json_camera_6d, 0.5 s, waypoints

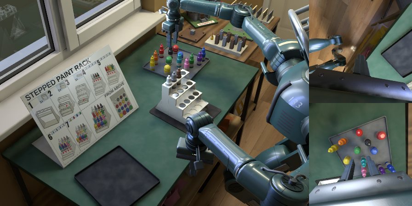R 86 -292 1664, -1 76 65, 64 -50 59, 36. L 124 215 1091, 0 75 66, -97 -17 19, 0. Base. Camera 1766, 0 -75 -66
{"right": {"position": [0.086, -0.292, 1.664], "rotation": [-0.771, -0.418, 0.480, 0.636, -0.498, 0.589], "gripper": 0.036}, "left": {"position": [0.124, 0.215, 1.091], "rotation": [-0.252, 0.641, -0.725, -0.968, -0.166, 0.190], "gripper": 0.000}, "base": [0.000, 0.000, 0.000]}

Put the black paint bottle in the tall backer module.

{"right": {"position": [0.083, -0.310, 1.712], "rotation": [-0.771, -0.423, 0.475, 0.636, -0.500, 0.587], "gripper": 0.036}, "left": {"position": [0.124, 0.215, 1.091], "rotation": [-0.252, 0.641, -0.725, -0.968, -0.166, 0.190], "gripper": 0.000}, "base": [0.000, 0.000, 0.000]}
